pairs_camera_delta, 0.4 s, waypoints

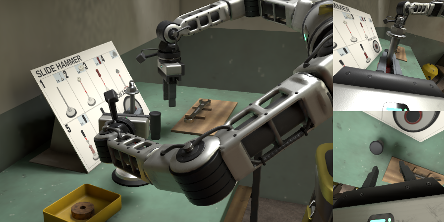R 9 -35 1360, 1 94 34, -24 -33 91, 58. L -80 5 1102, 16 -32 93, 99 5 -15, 12. Base. Camera 546, -1 -94 -34

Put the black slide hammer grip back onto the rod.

R: position x=-41 y=+9 z=-28 rotation rx=-0.2 ry=-30.0 rz=-10.8 | L: position x=+0 y=+11 z=+4 rotation rx=-1.1 ry=-0.1 rz=+0.1 grip=-11
